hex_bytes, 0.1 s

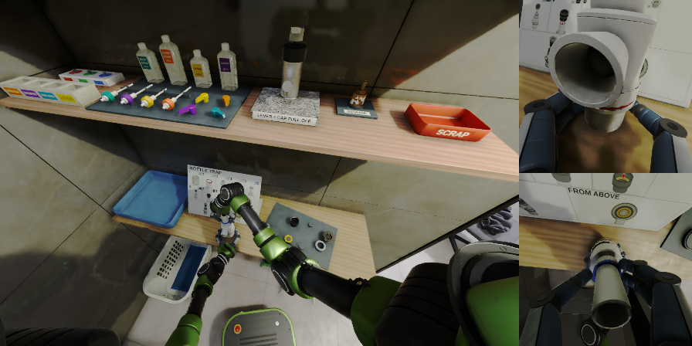R -171 786 417, 4 100 -1, 100 -4 -2, 38, tips 0 -28 145, 12 26 146, -12 28 146. L -168 907 413, -7 22 97, 100 0 7, 50, tips 0 34 145, 12 -32 146, -12 -34 146. Base. Camera 934, 0 73 68, 100 0 0

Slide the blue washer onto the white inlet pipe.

8038087818008008007E28007D680780082A807800822807800800800800800800B84800800800800800800800800800800800800
